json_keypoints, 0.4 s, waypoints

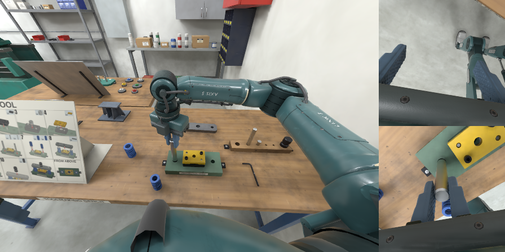R 413 -25 136, 0 -1 -100, -64 -77 1, 19. L 272 389 134, 0 0 -100, 0 -100 0, 97. Base. Head -13 41. Camera 112 -18 474, 73 -16 -66, -22 -98 0
{"right": {"points": [413.3, -24.0, 256.1, 425.7, -9.5, 136.0, 400.7, -39.9, 136.2]}, "left": {"points": [272.5, 388.6, 254.0, 272.3, 330.6, 133.8, 272.4, 447.5, 134.3]}, "base": [0.0, 0.0, 0.000], "head": [-0.219, 0.721]}

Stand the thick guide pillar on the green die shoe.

{"right": {"points": [413.8, -23.8, 245.9, 423.0, -13.1, 125.8, 404.1, -36.0, 126.0]}, "left": {"points": [272.3, 388.6, 254.1, 272.2, 330.6, 133.9, 272.3, 447.5, 134.3]}, "base": [0.0, 0.1, 0.000], "head": [-0.218, 0.721]}
